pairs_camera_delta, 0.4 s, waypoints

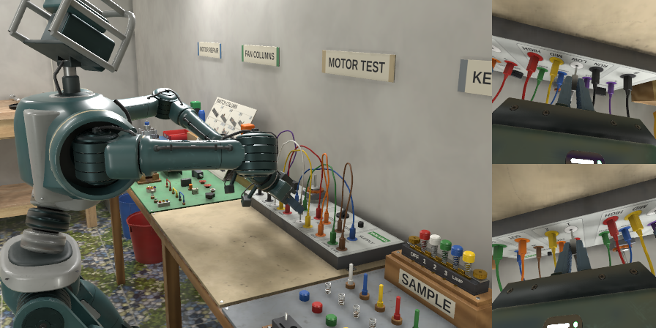R 146 123 1417, 65 60 47, -41 -24 88, 11. L 83 87 1555, 66 60 46, -40 -24 89, 11. Base. Camera 572, -1 -96 -26

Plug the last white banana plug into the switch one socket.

R: position x=+0 y=+13 z=+3 grip=-11 | L: position x=-1 y=+13 z=+3 grip=-11 | base forward=+0 left=+0 turn_left=+0.0
